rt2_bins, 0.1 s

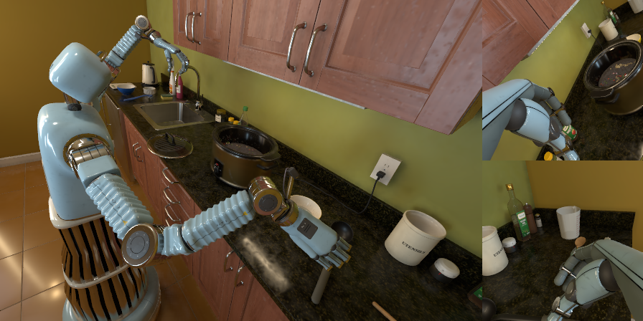R 493 -715 195, 63 28 -73, 24 -96 -15, 49, tips 16 57 128, 25 122 127, 7 122 127, -11 123 122, -27 125 106. L 529 311 419, 0 0 -100, -71 71 0, 46, tips 16 -58 127, 25 -120 127, 6 -121 127, -11 -121 123, -27 -124 106. Camera 25 -849 652, 58 63 -52, 78 -61 13

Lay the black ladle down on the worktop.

1 128 128 128 128 128 128 141 128 128 128 128 128 128 128 128 128 128 128 128 128 128 128 128 128 128 128 128 128 148 128 128 128 128 128 128 128 128 128 128 128 128 128 128 128
